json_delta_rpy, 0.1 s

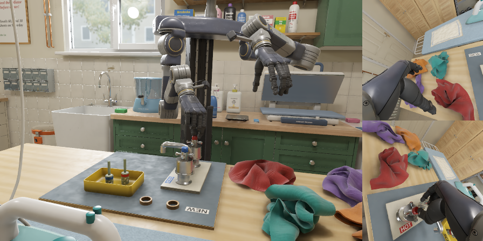R 414 -192 146, 0 -1 -100, 98 20 0, 7, tips 12 33 122, 15 66 125, 6 44 74, -10 40 66, -21 39 59. L 541 -14 311, 0 0 -100, -100 0 0, 96, tips 15 12 123, 21 -106 124, 4 -106 125, -13 -107 122, -28 -104 102. Base. Camera 1223 -491 352, -94 28 -18, 28 96 3

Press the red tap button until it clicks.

{"right": {"grip": 0.17, "thumb": {"thumb_x": 1.1, "thumb_y": -2.3, "thumb_z": 0.6}}}
